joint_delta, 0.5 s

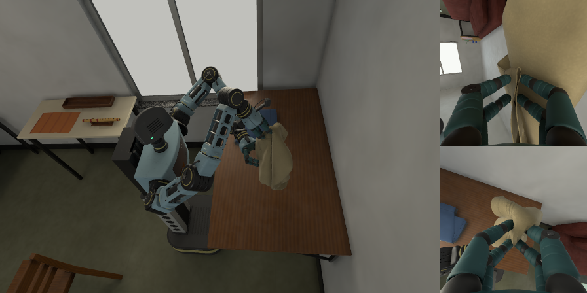R joints 131 2 -74 51 -94 108 -59, 521 -12 561, 53 0 -85, 28 -95 17, 0, tips 20 -5 131, 19 11 132, -19 8 132, -19 -7 132. L joints 127 46 -128 125 -45 -20 64, 496 -27 367, 52 -85 -7, 86 52 -1, 12, tips 19 17 129, 19 -12 128, -19 -12 128, -19 12 128. Torso joints 688. Base. Camera 499 -617 1326, -16 57 -81, 99 9 -13

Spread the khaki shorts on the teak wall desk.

R501500500501500500500501t499525484i500462474m500464474r500537473 L500484499496513490494503t500500502i500497503m500497503r500503503 B500500500
